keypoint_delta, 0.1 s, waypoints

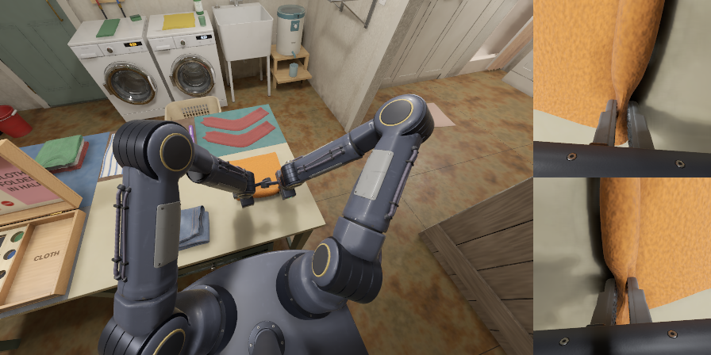R 63 716 426, -9 94 31, -27 -33 91, 12. L -92 717 392, -10 94 32, 27 33 -90, 11. Base. Head -16 56. Camera 1557, 0 83 56, 100 0 0

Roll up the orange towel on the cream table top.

R501489497507503479510512472 L499488495508504477510513471 B500500500
